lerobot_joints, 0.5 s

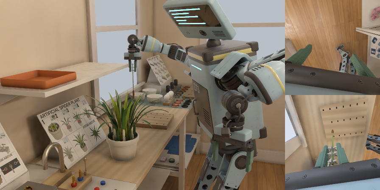R joints 132 80 -104 80 -85 106 108, 388 -597 371, 2 4 -100, -95 30 -1, 23. L joints 56 133 -73 136 97 -57 45, 137 524 227, -1 2 -100, 63 -78 -2, 110. Torso joints 505. Base. Camera 517 1375 686, -9 -97 -24, -99 10 -2
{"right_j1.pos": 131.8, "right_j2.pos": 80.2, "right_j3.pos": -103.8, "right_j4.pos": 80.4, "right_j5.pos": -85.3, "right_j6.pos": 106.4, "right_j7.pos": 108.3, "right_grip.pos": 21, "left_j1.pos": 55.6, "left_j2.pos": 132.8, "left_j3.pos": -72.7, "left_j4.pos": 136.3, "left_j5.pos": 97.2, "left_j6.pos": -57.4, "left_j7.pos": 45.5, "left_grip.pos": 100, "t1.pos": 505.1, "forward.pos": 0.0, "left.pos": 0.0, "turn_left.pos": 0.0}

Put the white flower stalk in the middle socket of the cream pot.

{"right_j1.pos": 138.7, "right_j2.pos": 71.7, "right_j3.pos": -100.6, "right_j4.pos": 91.2, "right_j5.pos": -74.6, "right_j6.pos": 113.0, "right_j7.pos": 125.5, "right_grip.pos": 14, "left_j1.pos": 56.0, "left_j2.pos": 133.4, "left_j3.pos": -72.6, "left_j4.pos": 136.5, "left_j5.pos": 97.7, "left_j6.pos": -57.3, "left_j7.pos": 44.9, "left_grip.pos": 100, "t1.pos": 502.8, "forward.pos": 0.0, "left.pos": -0.1, "turn_left.pos": 0.0}
